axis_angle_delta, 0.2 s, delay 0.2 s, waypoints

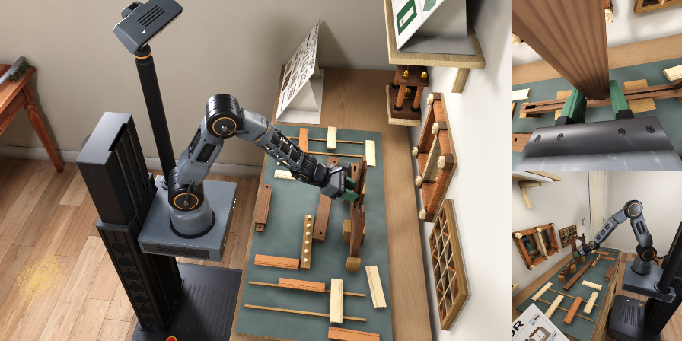R 591 105 152, 87 1 -50, 2 -100 0, 39. Base. Camera 477 -956 1322, -13 68 -72, 99 16 -3

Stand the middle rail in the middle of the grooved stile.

position: -0.1 0.0 -1.3; rotation: 0.32 0.37 -0.87 0.7; gripper: 3.1
base: 0.0 0.0 0.0
